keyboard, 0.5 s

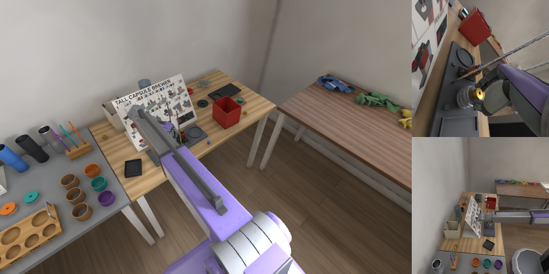R -189 818 707, 20 95 -22, 96 -15 22, 23, tips 13 29 122, 24 66 123, 6 67 123, -8 28 66, -17 31 57. Base. Camera 894, 0 75 66, 100 0 0

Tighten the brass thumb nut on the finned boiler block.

> s2 q49 z4 thumb 0 -2 0 index 0 1 0 middle 0 2 0 ring 0 0 -1
